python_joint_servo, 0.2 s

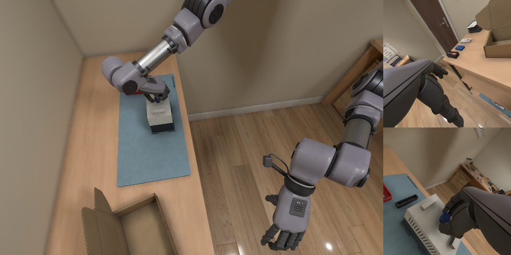R joints 49 12 23 15 -110 -170, 478 -393 152, 0 0 -100, -93 38 0, 25, tips 15 27 125, 22 67 126, 5 67 126, -11 40 66, -27 38 60. L joints 17 -3 82 161 60 -149, 599 164 162, 10 -4 -99, -90 -43 -7, 96, tips 15 12 123, 26 -105 124, 5 -106 125, -16 -106 122, -40 -102 103. Torso joints 777. Base. Camera 782 39 749, -41 -33 -85, -63 77 0
right.servo_j([0.861, 0.213, 0.399, 0.262, -1.911, -2.961])
right.gripper.move(0.025)
right.move_thumb(0.015, 0.027, 0.125)
right.move_index(0.022, 0.067, 0.126)
right.move_middle(0.005, 0.067, 0.126)
right.move_ring(-0.011, 0.040, 0.066)
right.move_little(-0.027, 0.038, 0.060)
left.servo_j([0.292, -0.057, 1.426, 2.808, 1.048, -2.605])
left.gripper.move(0.096)
left.move_thumb(0.015, 0.012, 0.123)
left.move_index(0.026, -0.105, 0.124)
left.move_middle(0.005, -0.106, 0.125)
left.move_ring(-0.016, -0.106, 0.122)
left.move_little(-0.040, -0.102, 0.103)
torso.move(0.777)
base.move(0.000, 0.000, 0.000)

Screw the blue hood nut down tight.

right.servo_j([0.863, 0.214, 0.397, 0.265, -1.911, -2.956])
right.gripper.move(0.005)
right.move_thumb(0.015, 0.032, 0.125)
right.move_index(0.021, 0.061, 0.126)
right.move_middle(0.005, 0.062, 0.126)
right.move_ring(-0.012, 0.040, 0.066)
